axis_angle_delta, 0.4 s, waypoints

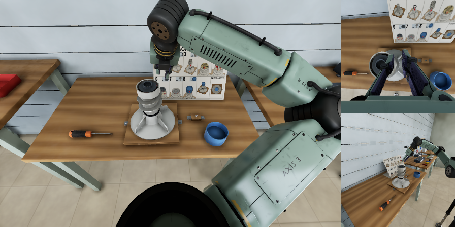R 712 47 307, 53 12 -84, 6 -99 -10, 20. Base. Head 2 49. Camera 234 3 608, 66 2 -75, 3 -100 0

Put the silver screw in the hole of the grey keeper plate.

position: 2.0 -9.8 -7.8; rotation: 0.31 0.41 -0.86 49.3; gripper: 2.0
base: 0.0 -0.1 0.0
head: 0.7 0.0
